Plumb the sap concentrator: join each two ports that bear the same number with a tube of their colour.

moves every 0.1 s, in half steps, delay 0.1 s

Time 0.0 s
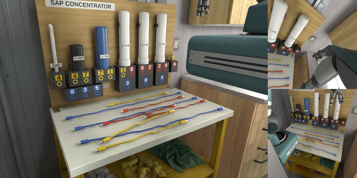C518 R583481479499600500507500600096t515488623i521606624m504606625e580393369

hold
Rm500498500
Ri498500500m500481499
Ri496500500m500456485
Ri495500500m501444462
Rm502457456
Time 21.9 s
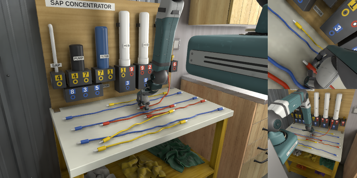C518 R514603469502600501451500587008t518531606i518563608m507544574e540464427

Rt500505500i501495500
Ri501495500
Rt500504500i501495500
Rt500498500i500499499
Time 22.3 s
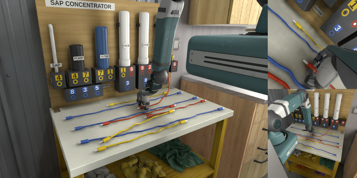C518 R514602469502600501451500587003t518534607i519559609m507544574e540464427

R500502500497508503500t500500499i500497498m500500499
R500502500493516509500t500503497i500495497m500500497
R500500500490522513500t501505497
R503500501488526514500t501506498i501495498m500500497
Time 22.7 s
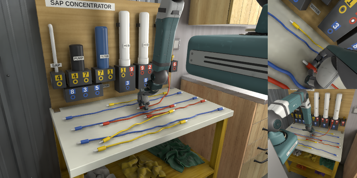C518 R513603469496600496460502592002t518534606i518558607m507544572e540464427

R503500501490528517500m500500497
R502500499493530520500m500500497
R502500499496530521500i501495498m500500497
R502502499496528521500
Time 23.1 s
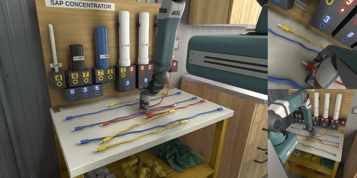C518 R513603469478597493484503599002t518534606i519558608m507544568e541465428

R500502500496528521500m500500497
R500502500499528522500
R501502497499526524500
R501502497501526523500m500500497
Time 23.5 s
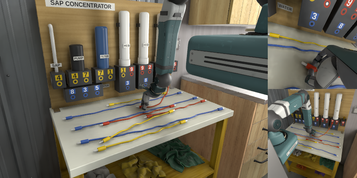C518 R513603469463593497501503600002t518534606i519558608m507544566e541467428

R501502497502524525500
R502502499503524527500
R502502499505524526500
R501502497505522528500
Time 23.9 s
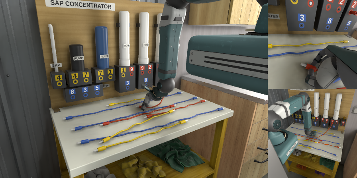C518 R512602469444583509520503598002t518534606i519558608m507544563e542471429

R499502498506518524500
R500502500505512517500
R500502500505506511500
hold
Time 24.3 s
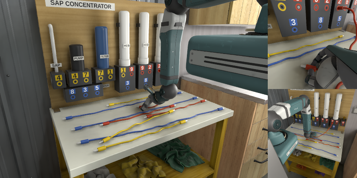C518 R512602469436576515527503596002t518534606i519558608m507544563e541476429

Rt501506497i501494497m500501499
hold
Rt501507497i501492496m500501500
R500500500498502501500t501513494i502487493m500500502
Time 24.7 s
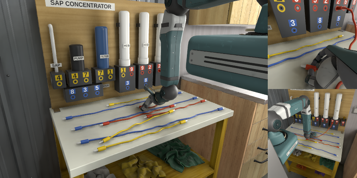C518 R512602469436575516527503596002t518534606i518558608m507545563e541476429

R500498500t502517491i503484490m500500501
R501484502498502501500
R502464504496502502500i500484490
R502442504491506504500t503517490m500500499
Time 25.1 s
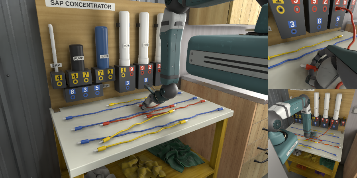C518 R512599469436575515529505596002t517534606i519557608m507545563e542472429

R502424504486512508500
R502410504482516510500
R505402507481518510500
R507400512479520511500
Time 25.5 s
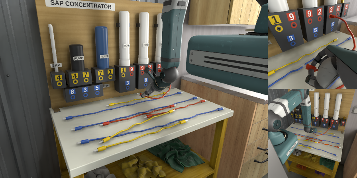C518 R513577471432572513540521589001t517534606i519557608m507545563e544451426

R512404519479522511500
R525414533480526509500
R537430547480528509500
R545452559482530510500
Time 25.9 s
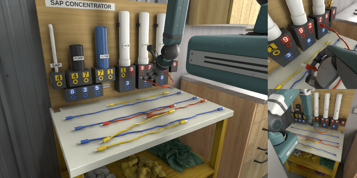C518 R518561477430569516552535578001t517534606i519557608m507545563e551433420

R550474566484532509500
R554490571484532509500
R555500574483532507500
R551510580482532508500
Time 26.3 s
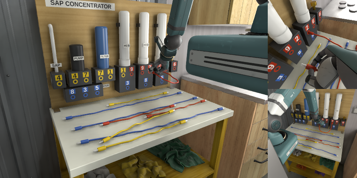C518 R528558492430567524566548558001t517534606i519557608m507545563e558432422

R540516583484530509500
R518524573486524508500
R499530559490516507500
R491526541493510503500
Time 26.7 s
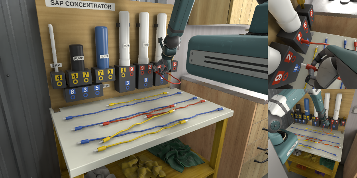C518 R531564509431566529572558539001t517534606i519557608m507545563e560442428

R490516524494506502500
R496506510
hold
hold
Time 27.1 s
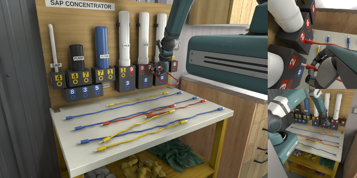C518 R530565511431566530572559537001t517534606i519557608m507545563e559445429

hold
R498502505495498498500
R495504509490496496500
R494504511489494494500
R496502510489494494500
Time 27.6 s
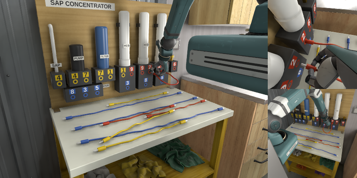C518 R530566512432569525573559535001t517534606i519557608m507545563e559447430

R496500510
R494498511
R494498511
R494496511
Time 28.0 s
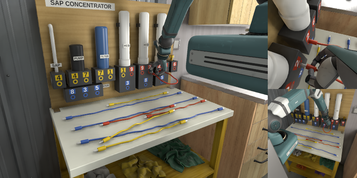C518 R529566514433571521573559534001t517534606i519557608m507545563e559450431

R496494510
R499494509
R499492509
hold
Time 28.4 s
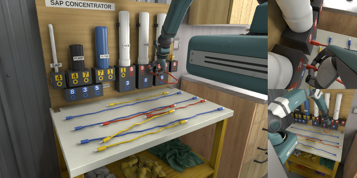C518 R528565515433571520573559534001t516535606i519557608m507545563e559450431

R497496508
R496498510
R493500509500498500500
R491500508
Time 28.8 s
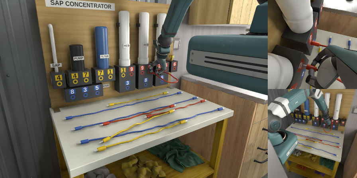C518 R528565516433571520573559534001t516535606i519557608m507545563e558451431

R492498508
R498496505
R498496505
hold
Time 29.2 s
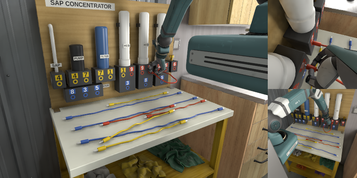C518 R528565516433571520573559534001t517535606i519557608m507545563e558451431

hold
R499500503t501509496i502491495
R500502500t501500500i500499500
R506502489t500498500i500502500
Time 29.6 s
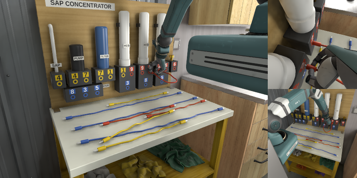C518 R528565516433571520573559534002t517534606i519557608m507545563e558451431

R511500480t500495501i499504500
R516500471500502500500
R516500471t499497500
R510500483t500501499i499502500m500499504
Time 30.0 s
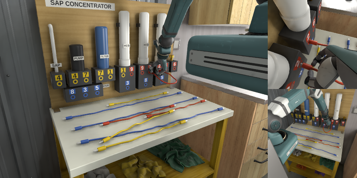C518 R530565512433571521573559534008t517530607i518561608m507545563e559447430

Rm500498507
Rm500499509
R500500500t501500500
Rt501505500i501495500m499501505
